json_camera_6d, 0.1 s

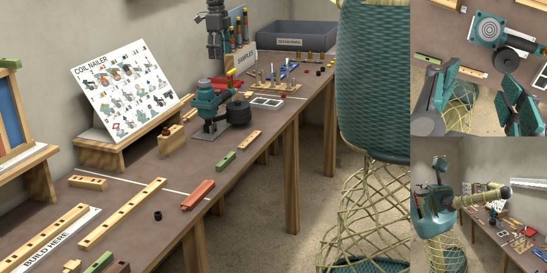R 55 -313 1852, 10 91 41, 48 -41 78, 62. Base. Camera 845, -9 -90 -42
{"arm": {"position": [0.055, -0.313, 1.852], "rotation": [-0.873, -0.122, 0.472, 0.478, -0.407, 0.779], "gripper": 0.062}, "base": [0.000, 0.000, 0.000]}

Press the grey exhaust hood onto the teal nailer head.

{"done": true}
